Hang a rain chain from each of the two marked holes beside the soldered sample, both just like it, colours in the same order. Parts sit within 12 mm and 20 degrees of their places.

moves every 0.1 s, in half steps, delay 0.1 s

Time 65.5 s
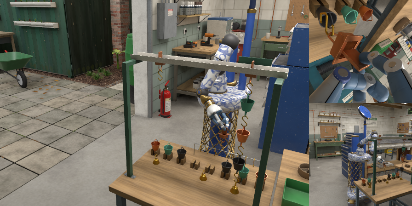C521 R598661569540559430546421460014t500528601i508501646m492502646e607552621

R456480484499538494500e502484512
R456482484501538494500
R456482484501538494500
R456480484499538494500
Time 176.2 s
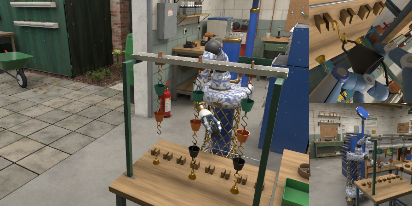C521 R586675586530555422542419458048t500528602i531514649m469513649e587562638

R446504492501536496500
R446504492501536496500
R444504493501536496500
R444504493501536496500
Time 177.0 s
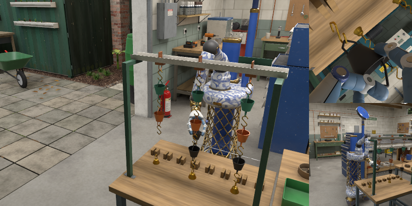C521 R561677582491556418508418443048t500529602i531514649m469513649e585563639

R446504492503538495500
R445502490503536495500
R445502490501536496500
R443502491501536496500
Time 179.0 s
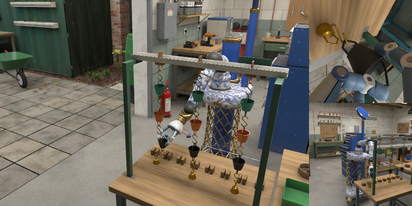C521 R516689578439564454451424458048t500528602i531514649m469513649e589579629

R479510508
R480504510
R480500510
R480498510
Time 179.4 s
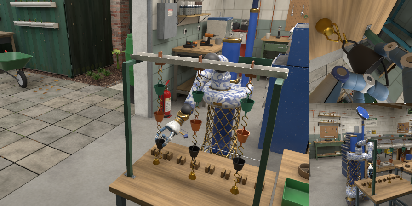C521 R512691579439564454451424458048t500528603i531514649m469513649e585580630

R482498510
R483496509
R487490507
R491484504
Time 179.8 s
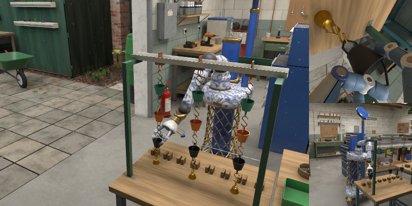C521 R508690581439564454451424458048t500529602i531514649m469513649e582580632

R494478503
R498472500
R502454498500502500500
R503438493
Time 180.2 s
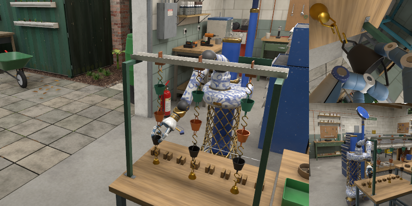C521 R507685582439564454451424458048t500528602i531514649m469513649e581577634

R505426483500504500500
R508422470500506500500
R513426461500508500500
R513436463500508500500
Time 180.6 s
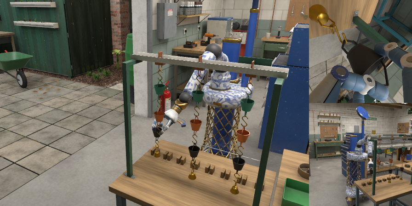C521 R508669577437565456449424460048t500529602i532514649m469513649e588567635

R509452472500506500500
R506466478500504502500
R502484489
hold
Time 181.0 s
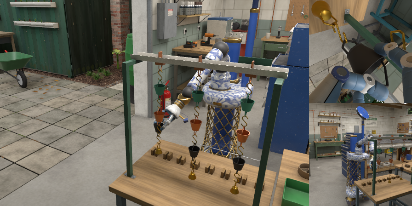C521 R510660571436565459448424462048t500528602i532514649m469513649e598564632

hold
R500498502
hold
hold
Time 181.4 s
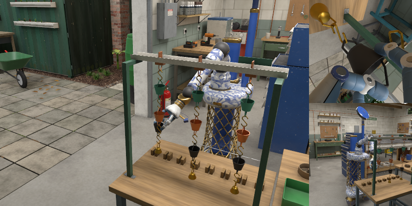C521 R510660571436564459448424462048t500528602i532514649m469513649e598565632

hold
hold
hold
hold
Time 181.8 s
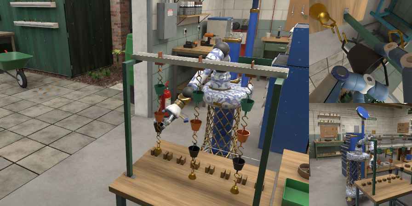C521 R510660571436564459448424462048t500528602i532514649m469513649e598564632

R500516492507502503500
R498532480514504508500
R493538465518504511500
R488534458518502511500
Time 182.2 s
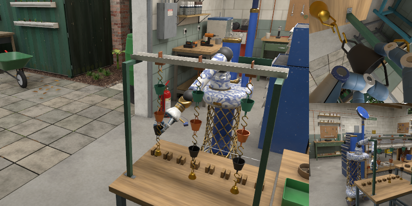C521 R509665569433565464449425458048t500528603i532514649m469513649e603571627

R483522454512502508500
R482506459
R492496471
R503494483
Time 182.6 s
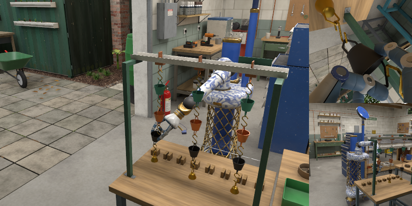C521 R506669560430565470452426453048t500529602i532514649m469512649e608590621

R510494488498498500500
R513500491498498498500
R513510493493496493500
R511516492486496492500
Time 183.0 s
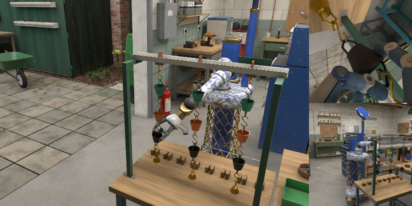C521 R508669557431565468452426454048t500528602i532514649m469512649e609591621

R509520492482496491500
R509520492482496491500
R505510495489496496500
R502502498
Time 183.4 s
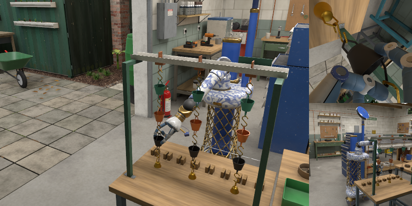C521 R510673555436564459448424461048t500528602i532514649m469512649e603587623

hold
R500500500500500498500
hold
R500498500
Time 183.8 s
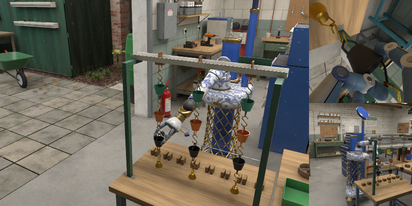C521 R510673555436565458448424461048t500528602i532514649m469512649e601586623

hold
hold
hold
hold
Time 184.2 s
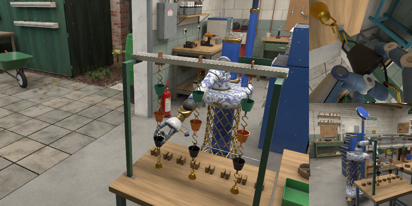C521 R510673555436565458448424461048t500528602i532514649m469512649e601586623

Ri514508500m488507500
Ri517510500m483510500
Ri518510500m482510500
Ri509506498m490507498
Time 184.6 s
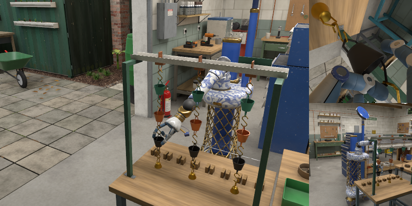C521 R510673555436565458448424461066t500528602i543521649m458519649e601585623

Ri499502498m500503498
Ri494500498m505501498
Rm505501499
hold
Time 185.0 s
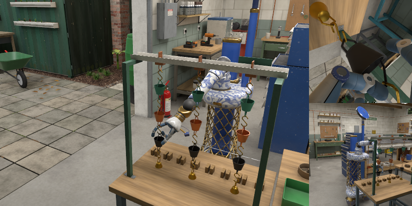C521 R510673555436565458448424461070t500528603i544524647m456524647e601585623

hold
hold
R519500513
R542500528
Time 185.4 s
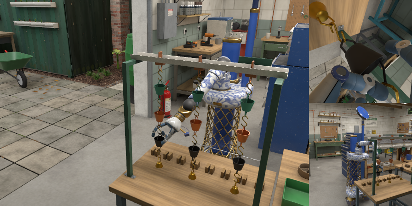C521 R510673555436565458448424461068t500529602i543524647m458524647e601585623

R563496541
R573494551
R578490556
R575482561
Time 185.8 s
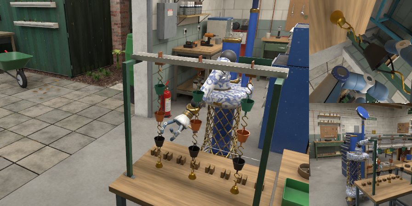C521 R524672565436564458448423461068t500528602i543524647m458524647e608575625

R568472564
R557466562
R542470549
R527478535
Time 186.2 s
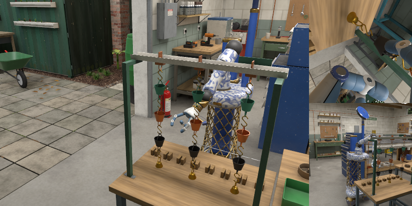C521 R538666578436564457448424461068t500529602i543524647m458524647e616562630

R512488518
R503496506
hold
hold
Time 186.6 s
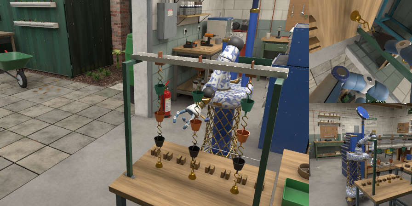C521 R541664581436565458448424461068t500528602i543524647m458524647e619557633

hold
hold
hold
hold
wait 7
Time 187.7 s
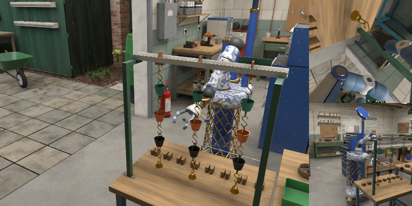C521 R541664581436565458448424461068t500528602i543524647m458524647e619557633

hold
hold
hold
hold
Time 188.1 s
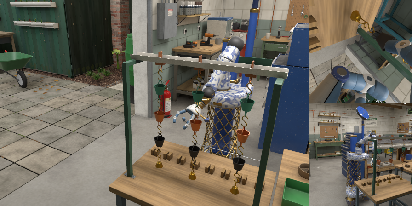C521 R541664581436565458448424461068t500528603i543524647m458524647e619557633

done
